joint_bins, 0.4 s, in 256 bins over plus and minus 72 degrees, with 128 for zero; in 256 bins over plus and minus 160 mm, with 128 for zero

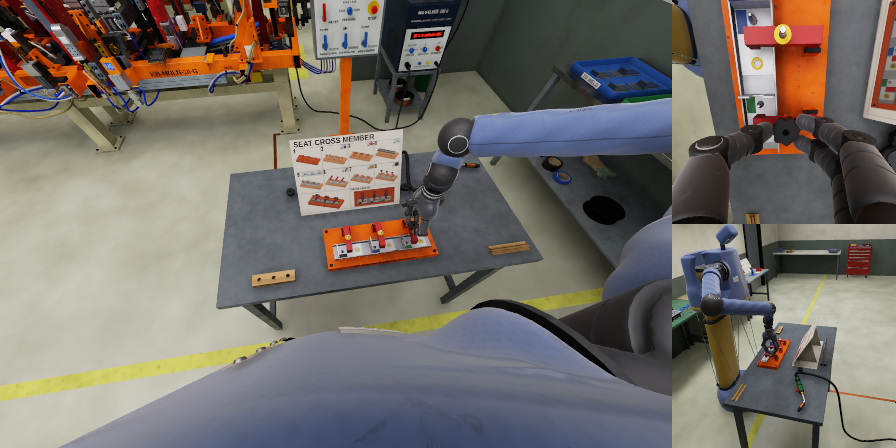R joints 85 62 -110 125 -71 -16 155, 533 -355 104, 0 1 -100, 100 -8 0, 27, tips 0 -25 176, 15 25 178, -15 24 178. Torso joints 862. Base. Head -8 58. Camera 124 -18 842, 52 -7 -85, -14 -99 0

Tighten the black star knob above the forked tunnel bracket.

129 128 126 128 129 128 66 59 128 125 128 128 132 128 128 132 128 129 128 128 128 128 128
